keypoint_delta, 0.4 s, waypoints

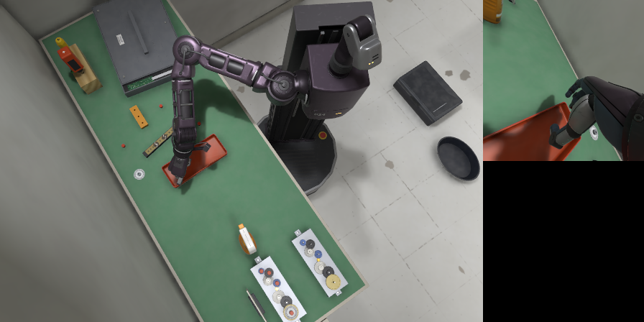R -214 1309 292, 0 100 0, -37 0 -93, 38, tips 13 5 95, 13 74 96, 5 37 62, -8 34 55, -18 32 50. Base. Camera 2234, 0 97 25, 100 0 0

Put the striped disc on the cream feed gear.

R349503525523501489476501509t500499500i500500500m500500500r500500500l500500500
